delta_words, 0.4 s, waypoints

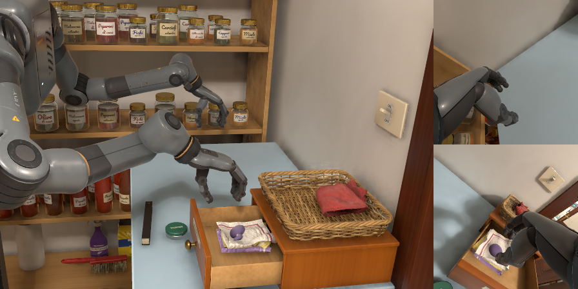R 31 497 970, 20 98 4, 96 -20 21, 44, tips 16 17 124, 26 77 125, 6 77 125, -15 78 121. L -2 504 1508, 0 100 -1, -96 -1 -28, 62, tips 17 -7 123, 27 -86 124, 6 -86 125, -16 -86 121. Base. Camera 630, 1 36 93, 100 -4 0

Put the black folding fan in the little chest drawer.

R left 93 up 5 away 28 tipnear 1 cw 3 tipleft 4 close 2t500500500i500499500m500498500r500499500 L right 0 close 1t500500500i500500500m500500500r500500500 B500500500
